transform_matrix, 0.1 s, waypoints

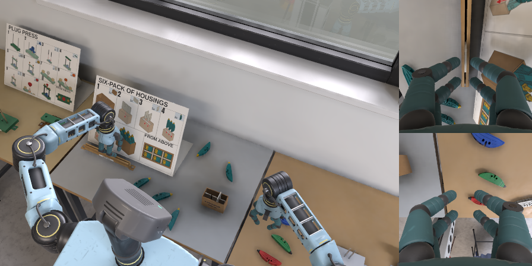R 403 -299 140, 1 0 -100, -12 -99 0, 26, tips 19 -21 131, 19 21 131, -19 21 131, -19 -21 131. L 545 349 75, 0 0 -100, 99 -13 0, 14, tips 19 15 131, 19 -16 131, -19 -15 131, -19 15 131. Base. Camera -229 -246 1290, 61 18 -77, 31 -95 2
right matrix: 0.993 -0.120 0.005 0.403 -0.120 -0.993 0.003 -0.299 0.005 -0.004 -1.000 0.140; gripper: 0.026; thumb: 0.019 -0.021 0.131; index: 0.019 0.021 0.131; middle: -0.019 0.021 0.131; ring: -0.019 -0.021 0.131
left matrix: 0.129 0.992 0.003 0.545 0.992 -0.129 0.001 0.349 0.001 0.003 -1.000 0.075; gripper: 0.014; thumb: 0.019 0.015 0.131; index: 0.019 -0.016 0.131; middle: -0.019 -0.015 0.131; ring: -0.019 0.015 0.131
base: 0.000 0.000 0.000

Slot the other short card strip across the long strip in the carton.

right matrix: 0.993 -0.119 -0.003 0.404 -0.119 -0.993 0.001 -0.299 -0.003 -0.001 -1.000 0.140; gripper: 0.027
left matrix: 0.133 0.991 -0.003 0.545 0.991 -0.133 -0.011 0.350 -0.011 -0.001 -1.000 0.069; gripper: 0.008; thumb: 0.019 0.011 0.131; index: 0.019 -0.012 0.131; middle: -0.019 -0.011 0.131; ring: -0.019 0.012 0.131
